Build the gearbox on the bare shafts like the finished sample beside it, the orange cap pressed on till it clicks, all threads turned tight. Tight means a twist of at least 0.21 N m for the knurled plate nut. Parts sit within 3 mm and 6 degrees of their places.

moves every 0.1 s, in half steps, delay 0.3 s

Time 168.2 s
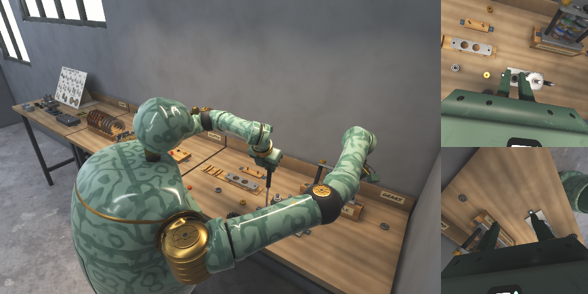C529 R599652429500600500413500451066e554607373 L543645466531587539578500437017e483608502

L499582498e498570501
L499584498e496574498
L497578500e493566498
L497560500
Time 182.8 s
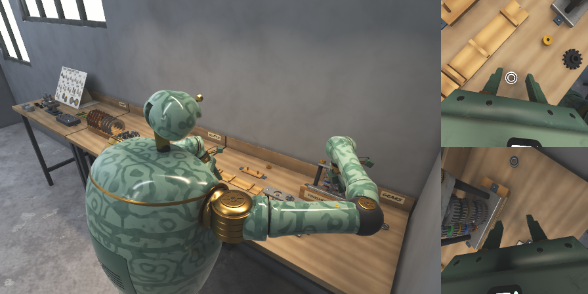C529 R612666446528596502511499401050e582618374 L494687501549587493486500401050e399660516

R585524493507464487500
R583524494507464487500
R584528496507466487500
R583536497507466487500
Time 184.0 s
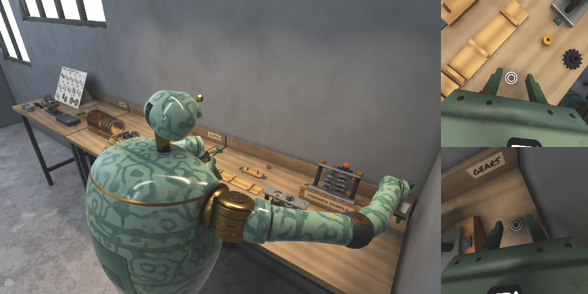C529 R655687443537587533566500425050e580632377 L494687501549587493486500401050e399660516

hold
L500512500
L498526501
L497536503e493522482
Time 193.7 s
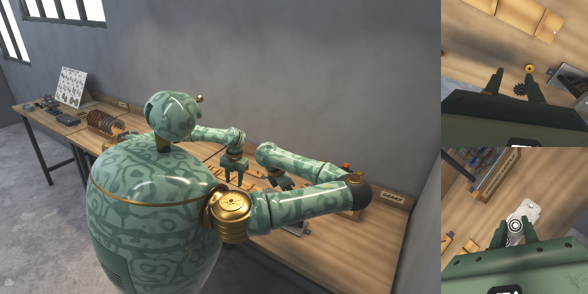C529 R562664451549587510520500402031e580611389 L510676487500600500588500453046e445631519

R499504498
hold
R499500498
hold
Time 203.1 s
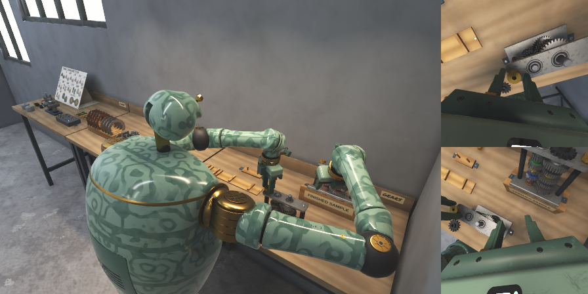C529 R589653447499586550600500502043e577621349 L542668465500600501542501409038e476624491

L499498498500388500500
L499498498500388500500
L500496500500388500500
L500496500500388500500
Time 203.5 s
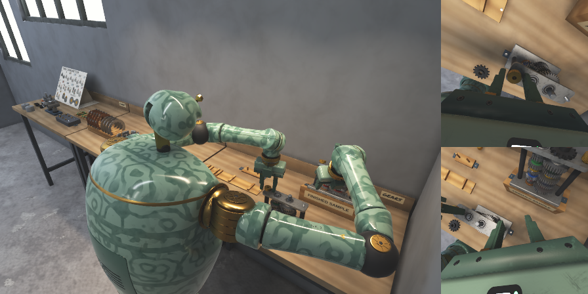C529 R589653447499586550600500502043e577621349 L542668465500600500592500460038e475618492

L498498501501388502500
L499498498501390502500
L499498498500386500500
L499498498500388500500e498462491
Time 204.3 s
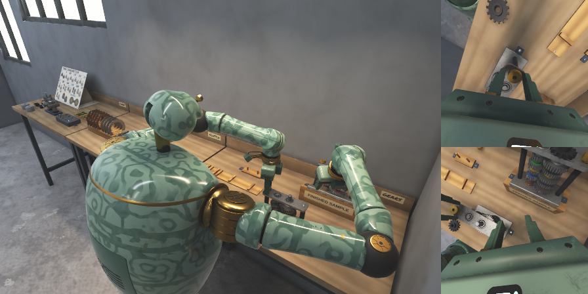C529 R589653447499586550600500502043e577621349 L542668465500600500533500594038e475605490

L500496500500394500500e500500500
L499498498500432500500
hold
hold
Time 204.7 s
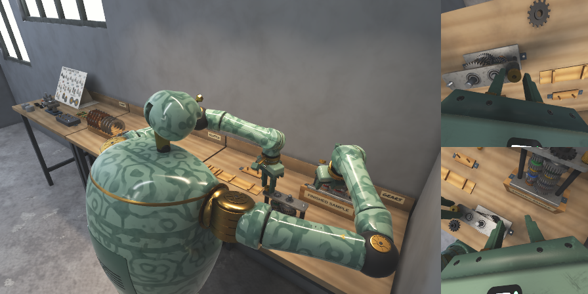C529 R589653447499586550600500502043e577621349 L542668465500600500453500588038e475602490

hold
L499500498500546500463
L497502497500592500500
L497502497500612500500
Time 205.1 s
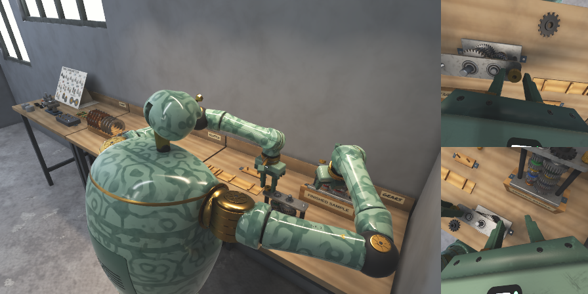C529 R589653447499586550600500502043e577621349 L542667465500600500429500570038e475602489

L497502497500614500500
L496502498498612501500
L496502498498614501500
L496502498500614500500
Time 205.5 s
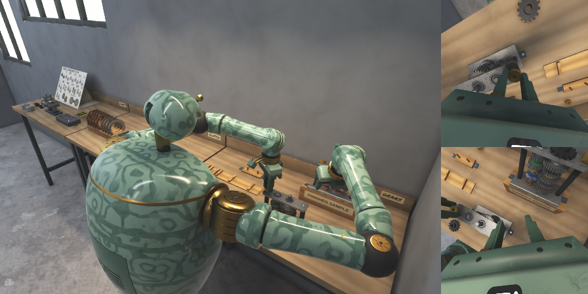C529 R589653447499586550600500502043e577621349 L542667465500600500483500599026e475606491

L496502498498614501500
L497502500498614501500
L497502500497614500500
L497502500498614501500
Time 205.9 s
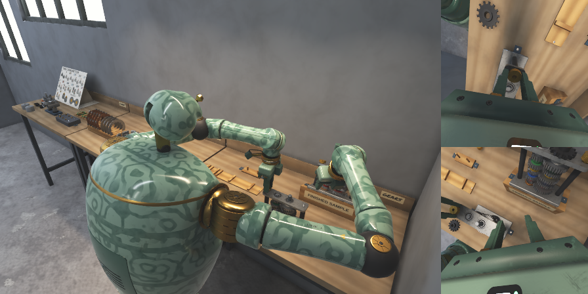C529 R589653447499586550600500502043e577621349 L542667465500600501561499579026e475613492

L497502500498614501500
L497502500500616500500
L499502498500614500500
L499502498498612501500
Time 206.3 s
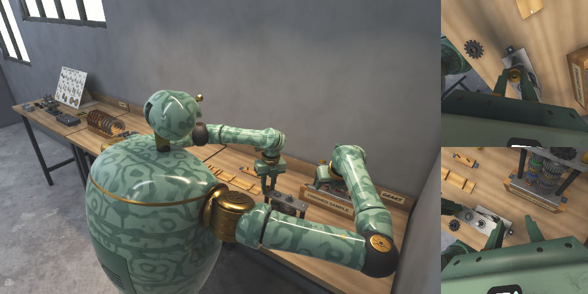C529 R589653447499586550600500502043e577621349 L542667465500600500600500509026e475620492

L499502498498614501500
L499502498500614500500
L499502498499614498500e501522494
L500502500497614500500e500510497
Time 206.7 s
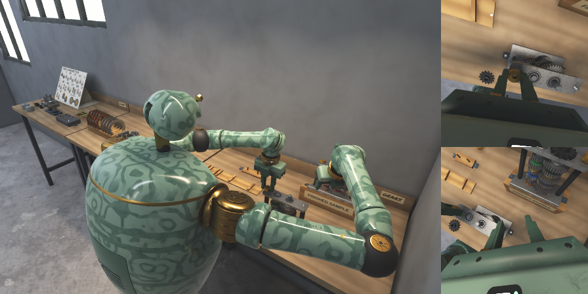C529 R588653447499586550600500502043e577621349 L542667465500600500574500433026e476626490

L500502500497612500500e500504500
L499500498499612498500e501502502
L499500498497614500500
L500500497497614500500
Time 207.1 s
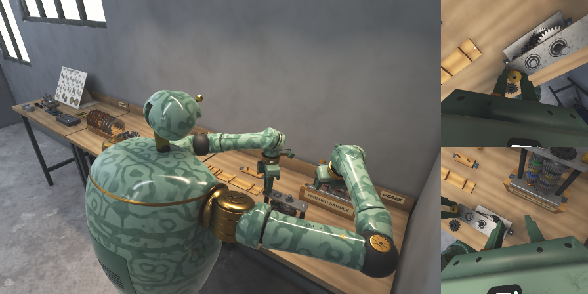C529 R588653447499586550600500502043e577621349 L542668465500600501501501400026e476630489

L500500497497604500500
L500500497497566500500
L500500497497526500500
hold
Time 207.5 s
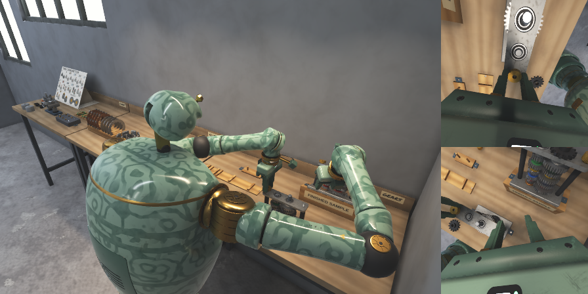C529 R588653447499586550600500502043e577621349 L542668465500600501427500432026e476632488

hold
L499500498500452500512
L499500498500406500500
L499500498500388500500
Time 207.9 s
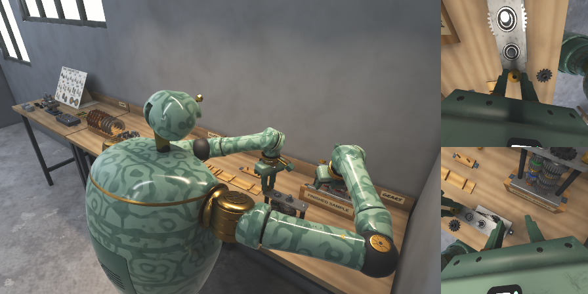C529 R588653447499586550600500502043e577621349 L542668465500600500415500448026e476634487

L499500498500388500500
L500498500500388500500
L500498500500388500500
L497498500500388500500
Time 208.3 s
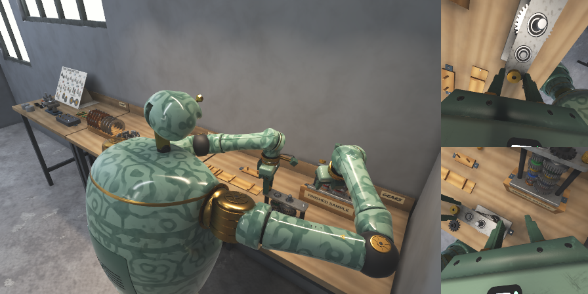C529 R589653447499586550600500502043e577621349 L542668465500600501462501407038e476630489

L497500500500388500500
L500500500500386500500
L500498500500388500500
L500498500500388500500
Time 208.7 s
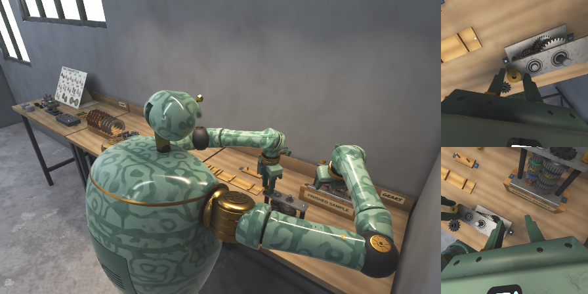C529 R589653447499586550600500502043e577621349 L542668465500600500542500409038e476624491

L499498498500386500500
L497498500501388502500
L497498500501388502500
L499500498500390500500e497462497
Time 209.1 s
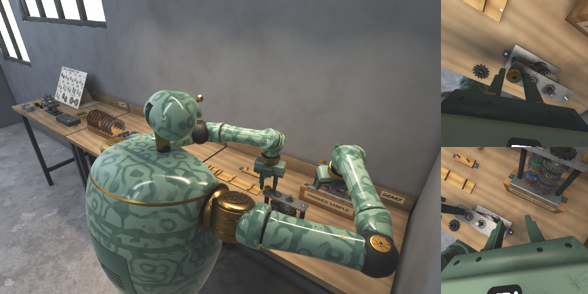C529 R589653447499586550600500502043e577621349 L542668465500600500592500460038e475618492

L500500500500388500500
L500498500500388500500
L499498498500388500500
L499498498500388500500
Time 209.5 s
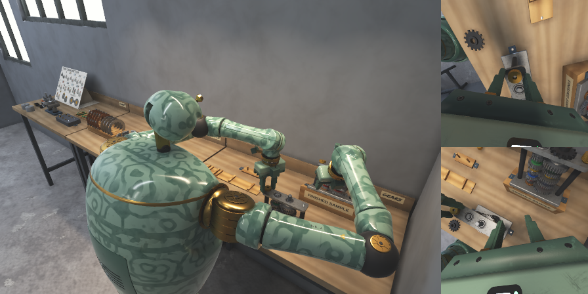C529 R589653447499586550600500502043e577621349 L542668465500600500587500549038e475611492

L499498498500386500500
L500498500500388500500e501486494
L498498501500388500500e500496500
L497500500500388500500e501502502
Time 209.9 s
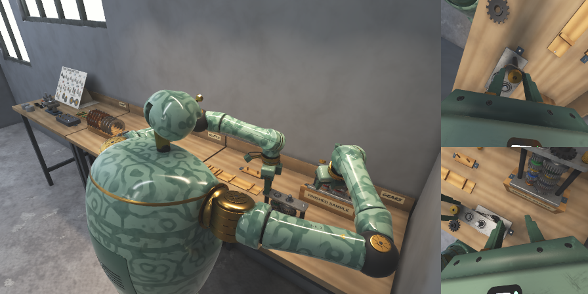C529 R589653447499586550600500502043e577621349 L542668465500600500522500597038e475604490

L499500498500396500500
L499498498500434500500
L500498500500476500500
L500500500500496500500
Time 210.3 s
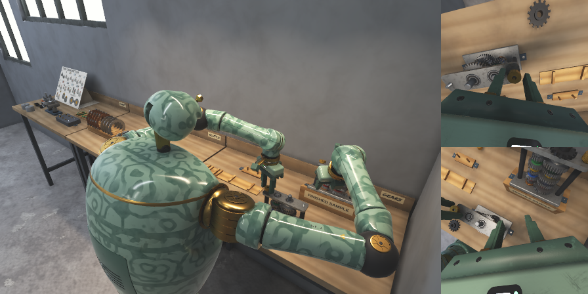C529 R589653447499586550600500502043e577621349 L542668465500600500444500583038e475602490

hold
L499498498500508500462
L499498498500546500500
L499498498500588500500
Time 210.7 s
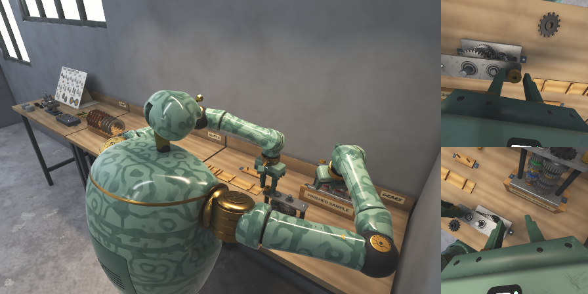C529 R589653447499586550600500502043e577621349 L542668465500600500429500570038e475601489

L499498498500608500500
L499498498500614500500
L499498498498614501500
L499498498498612501500
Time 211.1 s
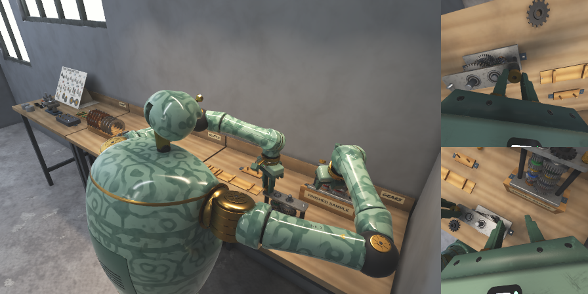C529 R589653447499586550600500502043e577621349 L542668465500600500454500589026e475603490

L499498498499612498500
L499498498497612500500
L499498498497612500500
L499498498497612500500
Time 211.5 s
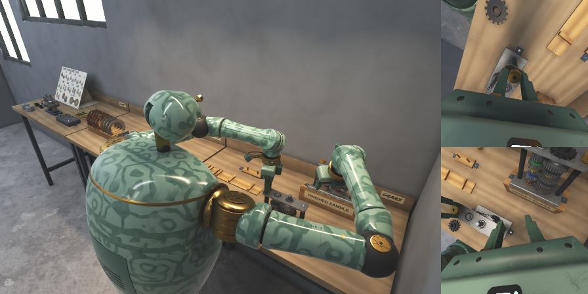C529 R589653447499586550600500502043e577621349 L542668465500600501535499594026e475611492

L499498498498614501500
L499498498500612500500
L499498498498612501500
L499498498498612501500
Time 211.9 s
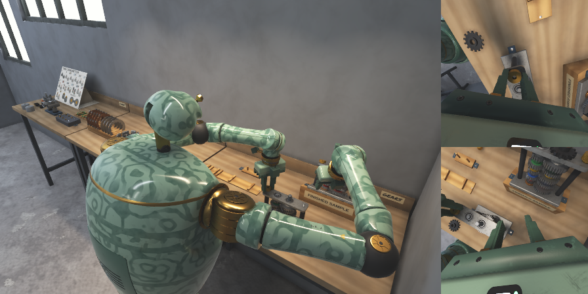C529 R589653447499586550600500502043e577621349 L542668465500600500596500528026e475618492

L499498498499612498500
L499498498499612498500
L499498498498612501500
L499498498497614500500
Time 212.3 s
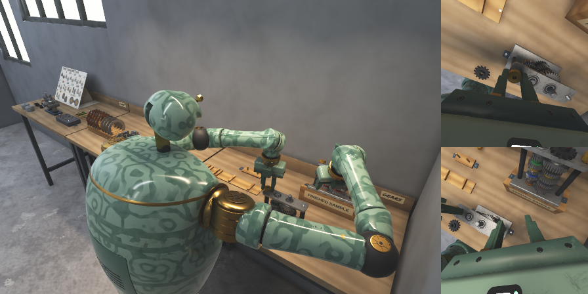C529 R589653447499586550600500502043e577621349 L542668465500600500586500449026e476624491

L499498498497614500500e499516496
L499498498499612498500e498504501
L499498498497612500500
L499498498497612500500e498502501
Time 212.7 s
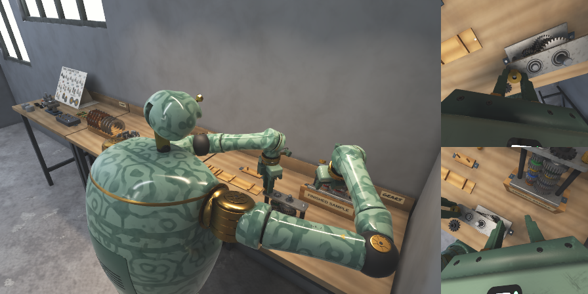C529 R589653447499586550600500502043e577621349 L542668465500600501520501402026e476630489

L499498498497612500500
L499498498497606500500
L499498498497568500500
hold
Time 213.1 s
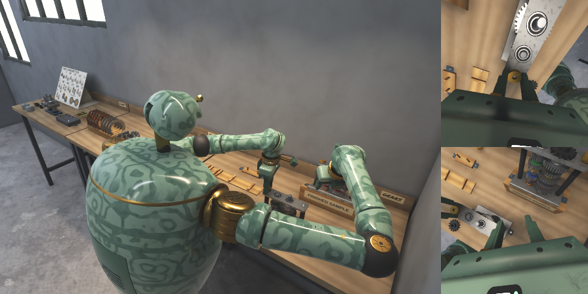C529 R589653447499586550600500502043e577621349 L542668465500600501442501418026e476631489

L499498498498504501500
hold
hold
hold
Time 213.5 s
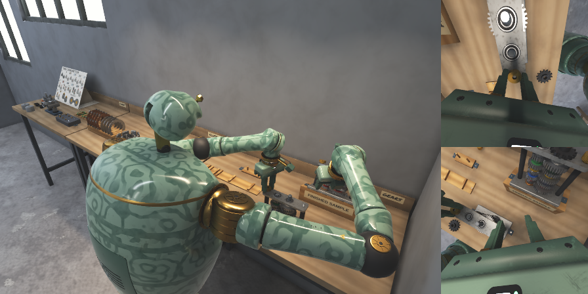C529 R588653447499586550600500502043e577621349 L542668465500600500415500448026e476634488

hold
L499496498
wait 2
L497496497500454500512
L497496497500408500500
L497496500501388502500
L498500501500386503500
L500500500500388500500
L500500500500388500500
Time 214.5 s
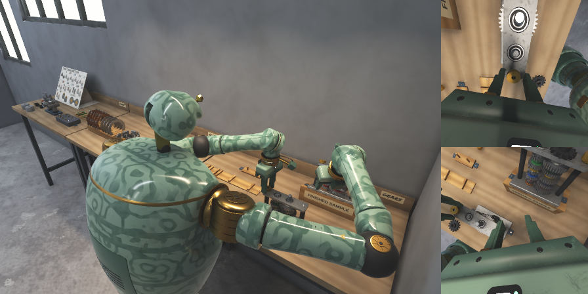C529 R589653447499586550600500502043e577621349 L542668465501600500428501431038e476631489

L499498498500388500500
L498498501500386500500
L498498501500388500500
L500500500501388502500
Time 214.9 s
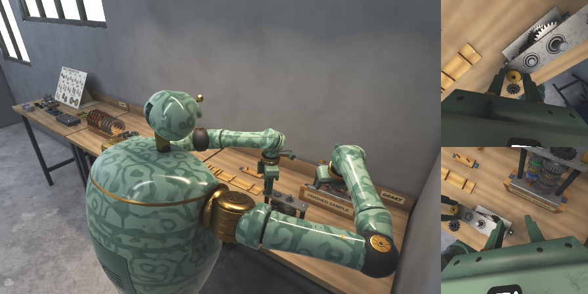C529 R589653447499586550600500502043e577621349 L542668465500600500512500401038e476625491

L499500498501388502500
L499498498500388500500
L499498498500388500500
L499498498500386500500
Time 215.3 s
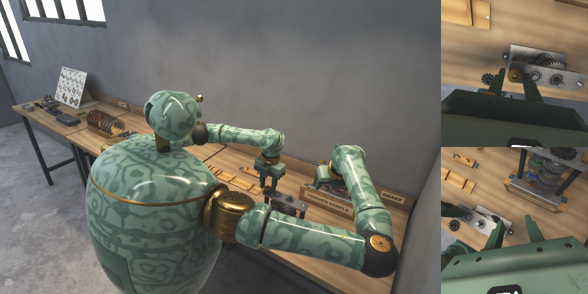C529 R588653447499586550600500502043e577621349 L542668465500600500581500442038e475618492

L500498500501388502500
L497498500501388502500e499462493
L499498498500388500500
L499498498500388500500
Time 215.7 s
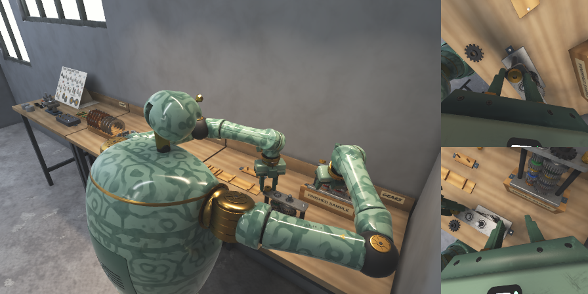C529 R588653447499586550600500502043e577621349 L542668465500600500598500521038e475612492

L498500501500388500500
L498498501501386502500e499480493
L499498498500388500500e503490495
L499500498500388500500e502498499
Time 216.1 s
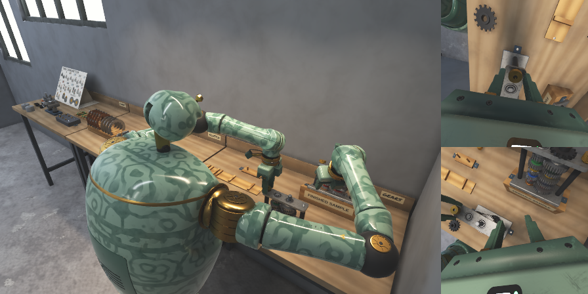C529 R588653447499586550600500502043e577621349 L542668464500600500560500580038e475605490

L499500498500388500500e502498499
L500498500500394500500e503504500
L500498500500434500500
L498500501500474500500
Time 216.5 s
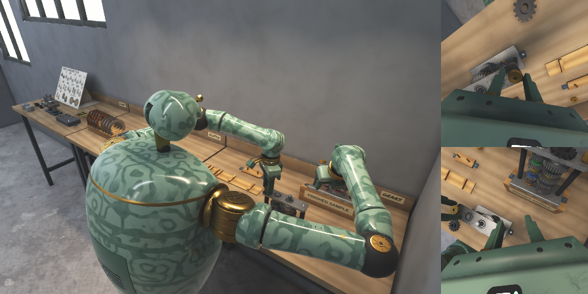C529 R589653447499586550600500502043e577621349 L542668464500600500472500596038e475602489

hold
L499498498
L499498498500508500462
L499498498500546500500
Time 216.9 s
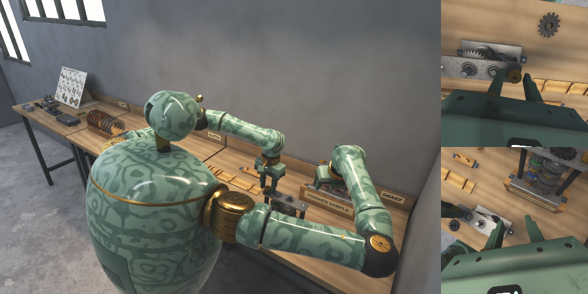C529 R589653447499586550600500502043e577621349 L542668465500600500429500570038e475602490

L499500498500588500500
L499500498500608500500
L500500497499614498500
L500500497499614498500
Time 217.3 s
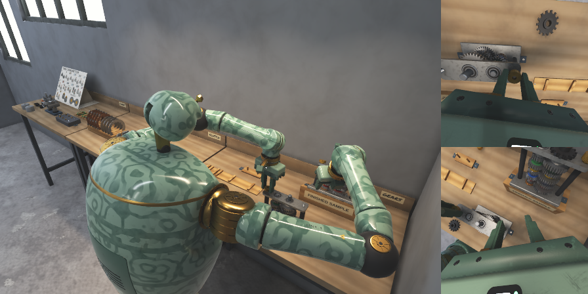C529 R588653447499586550600500502043e577621349 L542668465500600500439500579027e475603490

L500500497497614500500
L500500497497612500500
L500500497497612500500
L499500496497614500500
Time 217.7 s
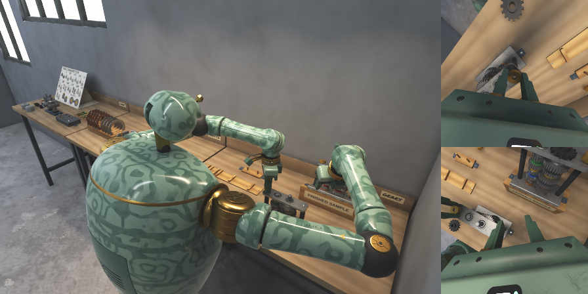C529 R588653447499586550600500502043e577621349 L542668465500600501515499599027e475610492

L499500496497616500500
L499498496497614500500
L499498496497614500500
L498498494498614501500
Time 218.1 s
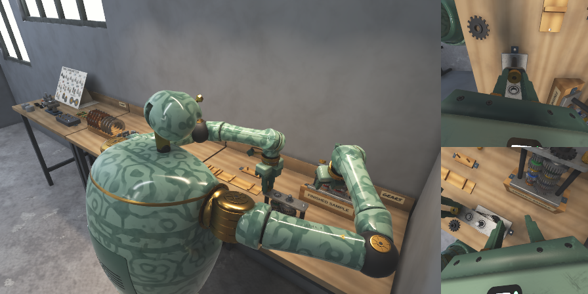C529 R589653447499586550600500502043e577621349 L542668465500600501582500557027e475617492

L498498494498614501500
L498498494498616501500
L498498494498614501500
L496498495497616500500
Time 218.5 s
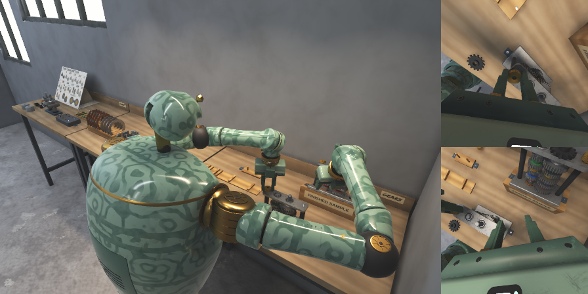C529 R589653447499586550600500502043e577621349 L542668465500600501598500479027e475624492

L496498495497614500500e501518492
L496498495498614501500e499512493
L496498495498614501500e500504497
L496498498497616500500e501494504
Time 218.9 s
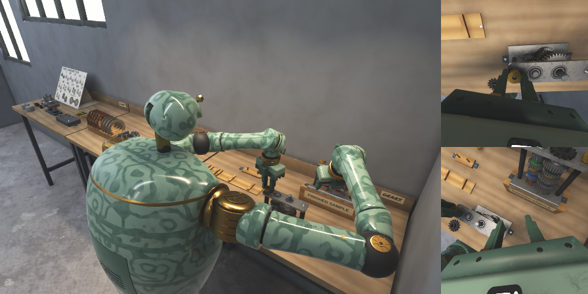C529 R589653447498586550600500502043e577621349 L542668465500600501550500413027e476630489

L496498498497614500500
R497498500 L496498498498614501500
L496498498498606501500
L496498498498568501500
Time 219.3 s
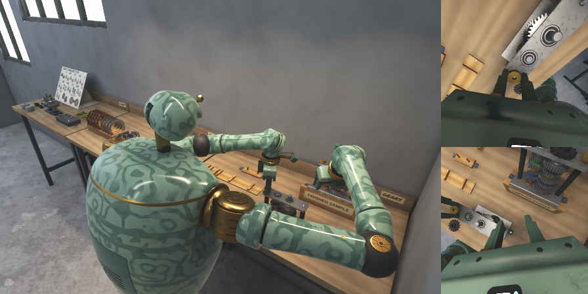C529 R589653447498586550600500502043e577621349 L542668465500600501480501402027e476630489

L497498500498526501500
hold
hold
L497498500500454500511
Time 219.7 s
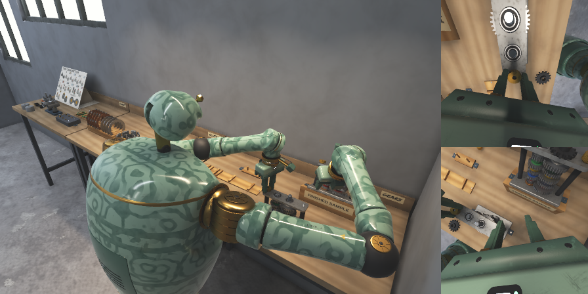C529 R589653447498586550600500502043e577621349 L542668465500600501418500443027e476634487

L497498500500408500500
L497498500500388500500
L497498500500386500500
L499498498500386500500
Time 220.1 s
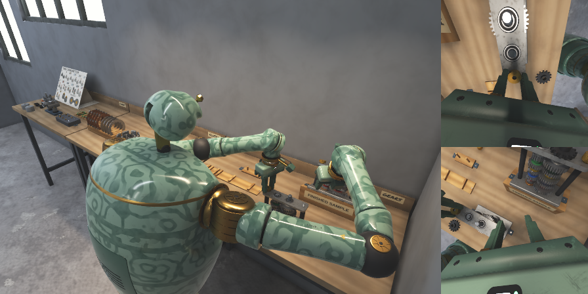C529 R589653447499586550600500502043e577621349 L542668465500600501421501438027e476633487

L499498498500386500500
L500498500500388500500
L500500500500388500500
L498500501500388500500
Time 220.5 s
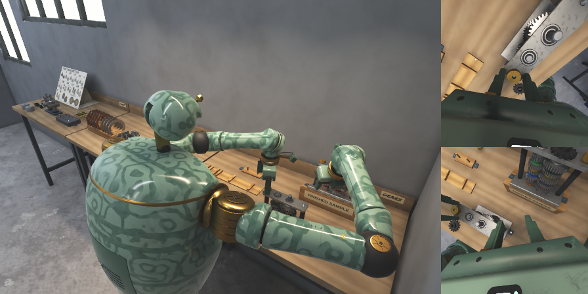C529 R588653447499586550600500502043e577621349 L542668465500600500492501400038e476627490

L497498500500388500500
L499498498500388500500
L499498498500386500500
L500498500500388500500
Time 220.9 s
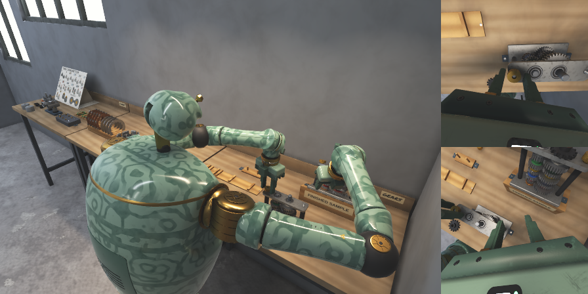C529 R588653447499586550600500502043e577621349 L542668465500600500568500427038e475621492

L500498500500388500500
L499498498500388500500
L499498498500388500500
L499498498498388501500
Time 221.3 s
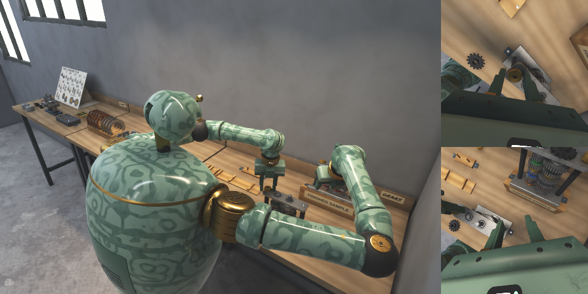C529 R588653447499586550600500502043e577621349 L542668465500600500600500500038e475615492

L500498500498388501500
L498498501501388502500e503466487
L497498500501388502500
L499498498500388500500e498478494
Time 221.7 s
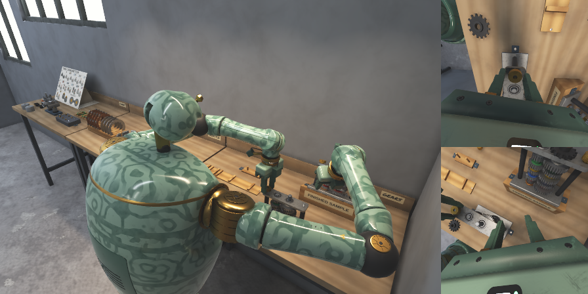C529 R588653447499586550600500502043e577621349 L542668465500600500575499566038e475608492

L500500500500390500500e499494498
L500500500500388500500e501506502
L499498498500396500500
L499498498500434500500
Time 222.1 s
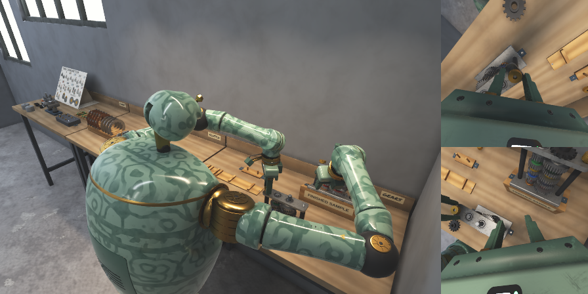C529 R588653447499586550600500502043e577621349 L542668465500600500502500600038e475602489

L499498498500474500500
hold
hold
L497500500500548500462
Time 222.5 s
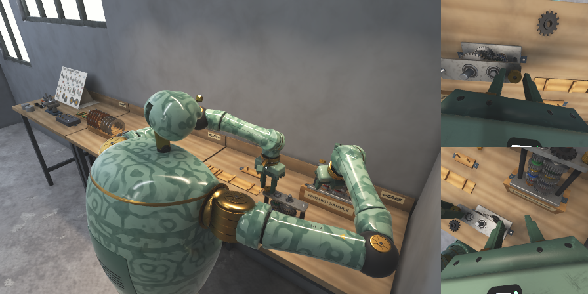C529 R588653447499586550600500502043e577621349 L542668464500600500430500572038e475601489

L497500500500594500500
L500500500500612500500
L502498499499612498500
L502500499499614498500
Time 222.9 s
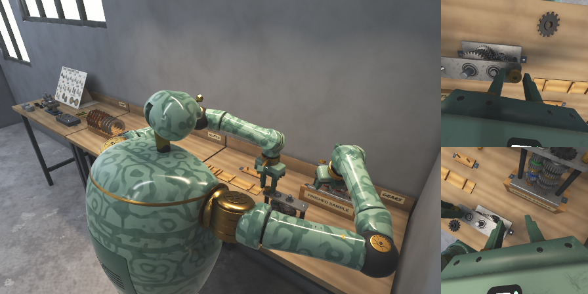C529 R588653447499586550600500502043e577621349 L542668464500600500431500572038e475602490

L500500497499614498500
L500500497497614500500
L502500496497612500500
L501500494497614500500
